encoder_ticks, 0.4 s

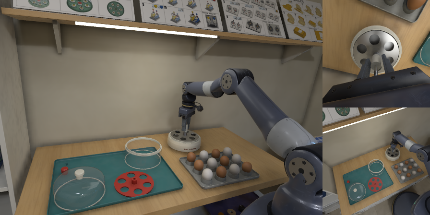R joints 14 69 33 0 78 146, 693 -162 107, 0 0 -100, -33 94 0, 35. Torso joints 572. Base. Camera -52 612 540, 75 -59 -29, -60 -79 7
2211,2829,2421,2047,2939,3714,35,572,0,0,2048

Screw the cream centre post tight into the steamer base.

2211,2830,2418,2048,2942,3082,35,572,0,0,2048
